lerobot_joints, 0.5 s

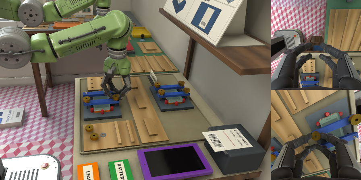R joints -10 -11 74 42 132 132 -16, 514 -122 63, 0 0 -100, -92 39 0, 18, tips 17 -17 146, 18 17 146, -18 5 145, -18 -5 145. L joints 3 -15 79 50 117 152 -68, 501 217 121, 0 0 -100, 100 -4 0, 21, tips 19 19 147, 18 -18 146, -18 -18 146, -18 18 146. Torso joints 698. Base. Camera 409 -824 512, 21 83 -52, 98 -21 5
{"right_j1.pos": -9.8, "right_j2.pos": -11.1, "right_j3.pos": 73.9, "right_j4.pos": 42.2, "right_j5.pos": 131.5, "right_j6.pos": 132.5, "right_j7.pos": -15.9, "right_grip.pos": 14, "right_thumb_x.pos": 17.2, "right_thumb_y.pos": -16.6, "right_thumb_z.pos": 146.0, "right_index_x.pos": 18.4, "right_index_y.pos": 17.2, "right_index_z.pos": 145.7, "right_middle_x.pos": -18.4, "right_middle_y.pos": 4.6, "right_middle_z.pos": 145.3, "right_ring_x.pos": -18.4, "right_ring_y.pos": -4.7, "right_ring_z.pos": 145.1, "left_j1.pos": 2.7, "left_j2.pos": -14.7, "left_j3.pos": 79.1, "left_j4.pos": 50.4, "left_j5.pos": 116.6, "left_j6.pos": 152.0, "left_j7.pos": -68.3, "left_grip.pos": 16, "left_thumb_x.pos": 18.9, "left_thumb_y.pos": 18.8, "left_thumb_z.pos": 146.6, "left_index_x.pos": 18.4, "left_index_y.pos": -17.9, "left_index_z.pos": 146.3, "left_middle_x.pos": -18.4, "left_middle_y.pos": -18.3, "left_middle_z.pos": 146.3, "left_ring_x.pos": -18.4, "left_ring_y.pos": 18.1, "left_ring_z.pos": 146.1, "t1.pos": 697.7, "forward.pos": 0.0, "left.pos": 0.0, "turn_left.pos": 0.0}

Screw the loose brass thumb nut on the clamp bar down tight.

{"right_j1.pos": -9.5, "right_j2.pos": -9.7, "right_j3.pos": 71.8, "right_j4.pos": 43.3, "right_j5.pos": 130.7, "right_j6.pos": 133.7, "right_j7.pos": -8.5, "right_grip.pos": 0, "right_thumb_x.pos": 18.3, "right_thumb_y.pos": 12.3, "right_thumb_z.pos": 130.1, "right_index_x.pos": 18.4, "right_index_y.pos": -22.5, "right_index_z.pos": 122.1, "right_middle_x.pos": -18.4, "right_middle_y.pos": -32.0, "right_middle_z.pos": 117.9, "right_ring_x.pos": -18.4, "right_ring_y.pos": 31.2, "right_ring_z.pos": 118.1, "left_j1.pos": 2.7, "left_j2.pos": -14.3, "left_j3.pos": 78.7, "left_j4.pos": 50.2, "left_j5.pos": 116.7, "left_j6.pos": 151.9, "left_j7.pos": -68.3, "left_grip.pos": 16, "left_thumb_x.pos": 18.9, "left_thumb_y.pos": 18.9, "left_thumb_z.pos": 146.6, "left_index_x.pos": 18.4, "left_index_y.pos": -18.2, "left_index_z.pos": 146.4, "left_middle_x.pos": -18.4, "left_middle_y.pos": -17.9, "left_middle_z.pos": 146.4, "left_ring_x.pos": -18.4, "left_ring_y.pos": 18.4, "left_ring_z.pos": 146.1, "t1.pos": 697.8, "forward.pos": -0.1, "left.pos": -0.1, "turn_left.pos": -0.1}
